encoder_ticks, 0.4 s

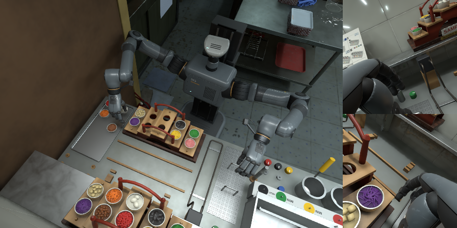R joints 125 100 -106 112 117 -60 16, 552 -286 894, -9 15 -98, 94 34 -3, 39, tips 17 9 124, 27 84 125, 6 44 75, -13 40 66. L joints 130 118 -105 108 -88 50 -145, 551 346 980, 44 -19 -88, -89 -21 -41, 36, tips 17 -20 124, 26 -73 125, 6 -73 125, -15 -73 121. Torso joints 347. Base. Camera 980 220 1869, -49 -25 -84, -49 87 3
3471,3186,840,3319,3375,1364,2230,39,17,9,124,27,84,125,6,44,75,-13,40,66,3524,3387,855,3281,1051,2622,396,36,17,-20,124,26,-73,125,6,-73,125,-15,-73,121,347,0,0,2048

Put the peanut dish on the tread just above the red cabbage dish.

3461,3149,759,3278,3255,1432,2392,39,17,8,124,27,84,125,6,44,75,-13,40,67,3523,3388,854,3282,1051,2621,397,36,17,-20,124,26,-74,125,6,-73,125,-15,-73,121,347,0,0,2048
